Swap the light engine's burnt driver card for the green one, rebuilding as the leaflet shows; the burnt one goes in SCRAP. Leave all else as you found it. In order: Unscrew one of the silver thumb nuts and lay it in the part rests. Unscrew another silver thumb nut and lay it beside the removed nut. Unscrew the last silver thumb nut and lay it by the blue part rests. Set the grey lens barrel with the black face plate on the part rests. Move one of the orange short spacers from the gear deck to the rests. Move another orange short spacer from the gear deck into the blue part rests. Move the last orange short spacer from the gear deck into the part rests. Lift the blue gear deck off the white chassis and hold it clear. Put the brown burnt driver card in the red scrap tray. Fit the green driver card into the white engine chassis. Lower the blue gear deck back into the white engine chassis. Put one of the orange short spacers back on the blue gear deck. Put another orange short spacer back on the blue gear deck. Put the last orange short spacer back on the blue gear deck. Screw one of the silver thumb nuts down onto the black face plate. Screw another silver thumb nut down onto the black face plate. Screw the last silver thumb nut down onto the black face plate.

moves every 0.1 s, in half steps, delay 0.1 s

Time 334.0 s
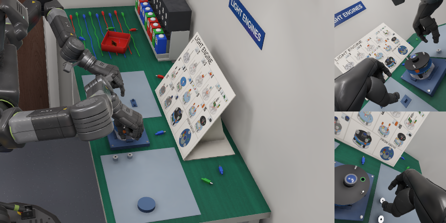C537 R491795594500600500600500496019t515523624i515570625m506543574r490540565l478539559e468717521 L475788646539590482413542526028t515483625i515424625m506456575r490460566l479461560e397739730

R502542477500508500500 L516504452499536482500
R501520487 L512502461500528484500
R498506494500502500500 L507500473499520488500
L502498485500510494500
hold
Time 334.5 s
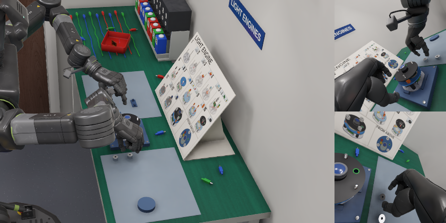C537 R492802590500600500600500491019t515523624i515570625m506543574r490541566l478539560e470723519 L478789637544585471428553546028t515483625i515424625m506456575r490460566l479461560e401744729

L499498498
hold
hold
R499506502t500505500i500495500 L500504492
R497516505t500504499i500496499m500500499 L502510485
R497524503t500501500i500498500m500501500 L505514480
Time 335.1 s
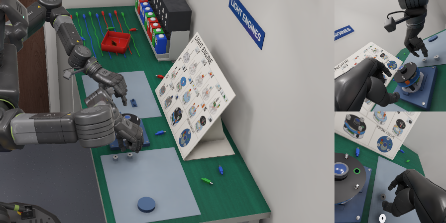C537 R492803590500600500600500491015t515525624i515568626m506543574r490541566l478539560e470723519 L478790635544585471429553546028t515483625i515424625m506456575r490460566l479461560e402745728

R498524501t500501500i500499500 L505512480
R499520498t500504499i500495499m500500499r500500499l501500499 L504512478498500499500
R498516499t500499500i499500500m500500501r500499500l501500500 L502514479e522512490
R498508499t500503499i500497499m500499500r500500499 L501516487e516510491
Rt500499501i500501501m500500501r500500501e502496506 L501514496e507510496
